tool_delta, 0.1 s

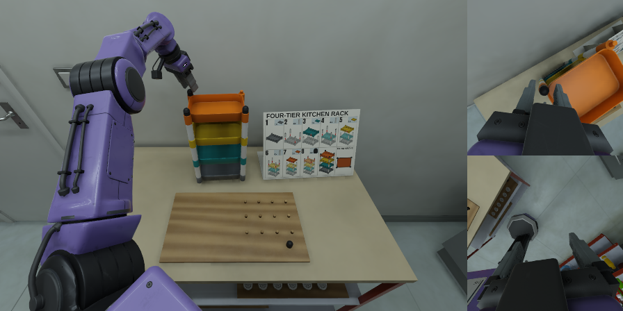R 556 259 -104, 0 100 0, 79 0 -61, 94. L -163 342 736, 26 91 31, 77 -1 -63, 38. Base. Head 38 44. Camera 733, 0 69 72, 100 0 0

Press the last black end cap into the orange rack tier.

R500500500 L510501476 B500500500 E499500
